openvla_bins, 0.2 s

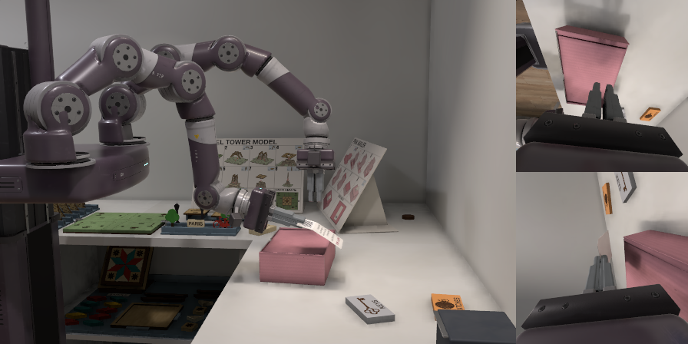R 96 115 1285, 95 28 -17, -24 95 20, 0. L 148 65 1432, -3 100 -8, 97 1 -25, 10. Base. Camera 1208, -2 -99 -15

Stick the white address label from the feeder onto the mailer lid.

114 124 163 128 128 128 1 128 128 128 128 128 128 27 128 128 128
